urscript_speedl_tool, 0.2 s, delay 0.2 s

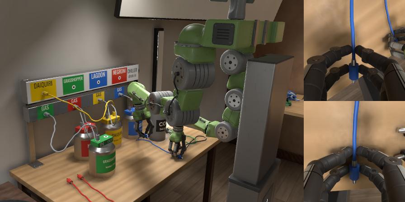R 169 752 1470, 0 100 -1, 68 0 74, 4, tips 18 -9 147, 18 11 147, -18 15 147, -18 -16 147. L -13 613 1429, 21 98 1, 94 -21 26, 3, tips 18 7 148, 18 -11 148, -18 -15 146, -18 13 146. Base. Camera 767, 1 28 96, 100 -4 0

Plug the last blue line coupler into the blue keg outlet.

speedl(in_tool([0.000, 0.000, 0.000, 0.00, 0.00, 0.00]), a=5) # right
rq_move(255) # right
set_thumb([0.000, 0.013, -0.004]) # right
set_index([0.000, -0.019, -0.011]) # right
set_middle([0.000, -0.021, -0.009]) # right
set_ring([0.000, 0.023, -0.008]) # right
speedl(in_tool([0.000, 0.000, 0.000, 0.00, 0.00, 0.00]), a=5) # left
rq_move(255) # left
set_thumb([0.000, 0.000, 0.000]) # left
set_index([0.000, 0.000, 0.000]) # left
set_middle([0.000, 0.000, 0.000]) # left
set_ring([0.000, 0.000, 0.000]) # left
set_base([0.000, 0.000, 0.00])
